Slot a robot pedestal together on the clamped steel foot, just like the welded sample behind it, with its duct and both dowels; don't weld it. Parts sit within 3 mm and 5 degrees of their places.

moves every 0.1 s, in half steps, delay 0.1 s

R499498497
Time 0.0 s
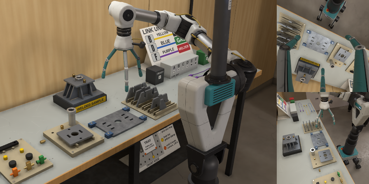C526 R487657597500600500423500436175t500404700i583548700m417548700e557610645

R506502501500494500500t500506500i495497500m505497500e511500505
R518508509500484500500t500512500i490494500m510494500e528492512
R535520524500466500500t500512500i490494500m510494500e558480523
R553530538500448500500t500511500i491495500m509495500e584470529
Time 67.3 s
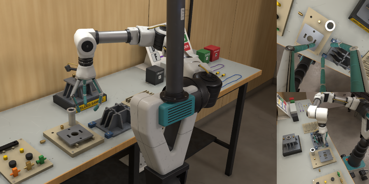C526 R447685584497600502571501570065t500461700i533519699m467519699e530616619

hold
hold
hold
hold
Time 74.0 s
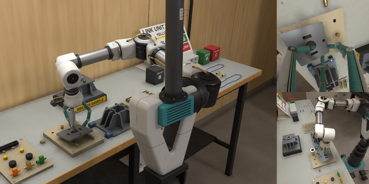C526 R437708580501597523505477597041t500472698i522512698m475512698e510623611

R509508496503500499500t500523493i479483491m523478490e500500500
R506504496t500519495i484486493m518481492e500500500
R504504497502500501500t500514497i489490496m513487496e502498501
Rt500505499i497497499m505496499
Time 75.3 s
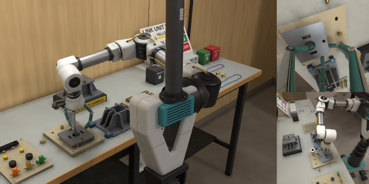C526 R439710580501597525505475597054t500466698i529515699m470515698e510623610

Rt500497501m497503501
hold
Ri500501500
Rt500498501
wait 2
R498500495
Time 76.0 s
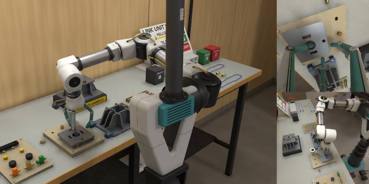C526 R439710580501597525505475597064t500462700i533519699m467519699e510623611

R497500492498500499500t500497500
R496500489
R496500489496500500500
Rt500497501
R499500493
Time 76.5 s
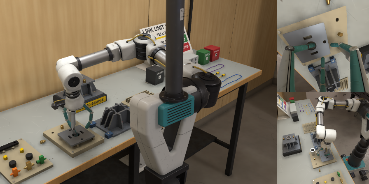C526 R438710579501597523505477597064t500461699i533519699m467519699e510623610

R500500496
hold
Rt500505500i495497500m505498500
Rt500511500i490494500m510495500
Rt500512500i490494500m510494500
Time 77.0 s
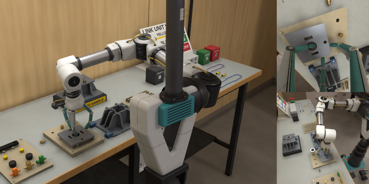C526 R438710578501597522505478597058t500465700i531518700m469518699e510623611

Rt500501500i499499500m501499500
Rt500504498i491495497m509494497
Rt500515494i477487492m523487492
Rt500526491i464480486m535479486
Ri464480486m535480486
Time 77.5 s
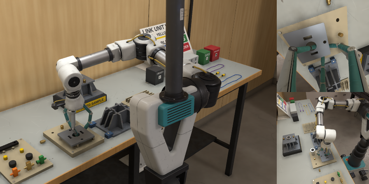C526 R438711578501597523505477597046t500474698i527515699m473515699e510624611

hold
hold
Ri466480487m534481487
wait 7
R500492496
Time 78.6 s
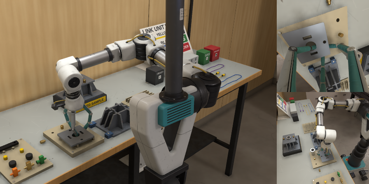C526 R438711578501597523505477597043t500475698i525514699m475515698e510624610

R499484497497500501500
R499478497496500500500
R501472498
R501474498496500500500
Ri468480487m532481488
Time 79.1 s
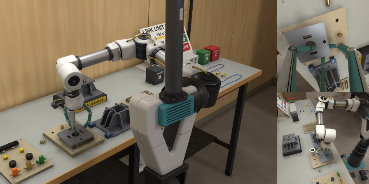C526 R438709578501597522505478597043t500473698i524514699m475515698e510623611

R500484496496500500500
hold
Rm531480488
hold
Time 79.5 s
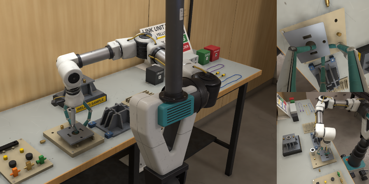C526 R438707578501598521505479598043t500473698i525514699m476515698e511622611

hold
R502474496
R504452497
R511418505497500501500
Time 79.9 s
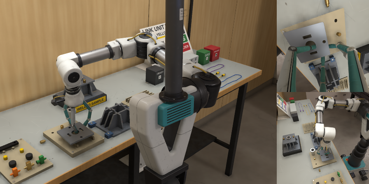C526 R438706578501598521505479598043t500473698i524514699m476514698e511622611

R522396518i469479487m531480488
R545398545496498500500
R570416571496498500500
R589444590496496500500
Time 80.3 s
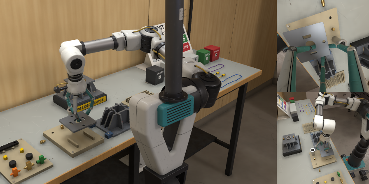C526 R442692582501598520505480598043t500472698i525513699m476514698e516616613

R601466602496496500500m530480488
R604482604496496500500e640506546
R605490607496496500500e642510538
R606494605497496501500e644514530
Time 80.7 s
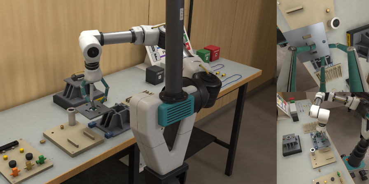C526 R457688598500598519503481598043t500472698i525513698m476514698e536614620

R604498604497496501500e641520522
R600508600497496501500i470480488m529479488e638528516
R590520592496496500500e623530508
R567532567e589532505
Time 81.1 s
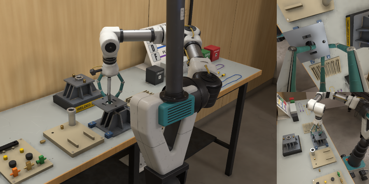C526 R475689617498598518500482598043t500472698i525513698m475513698e562618625

R543536539e557524502
R521526517
hold
hold
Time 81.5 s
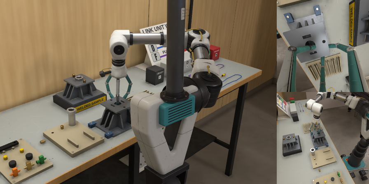C526 R480695622498598517500483598043t500472698i525513698m475513698e568620625

hold
Ri471479488m529479488
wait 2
R500498496
R499502497497498501500
R501506498
